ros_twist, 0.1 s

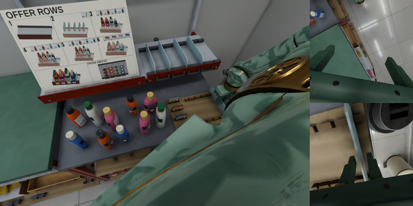R 173 -581 846, 0 -1 -100, -44 -90 1, 24. L 325 379 1350, 1 1 -100, -43 90 0, 110. Base. Head -41 56. Camera 91 -47 1455, 42 -36 -83, -66 -75 0

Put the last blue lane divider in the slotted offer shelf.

right_twist: {linear: {x: 0.000, y: 0.000, z: 0.000}, angular: {x: 0.00, y: 0.00, z: 0.00}}
right_gripper: {position: 0.024}
left_twist: {linear: {x: 0.000, y: 0.000, z: 0.000}, angular: {x: 0.00, y: 0.00, z: 0.00}}
left_gripper: {position: 0.110}
cmd_vel: {linear: {x: 0.000, y: 0.000}, angular: {z: 0.00}}
head: {pan: 0.00, tilt: 0.00}
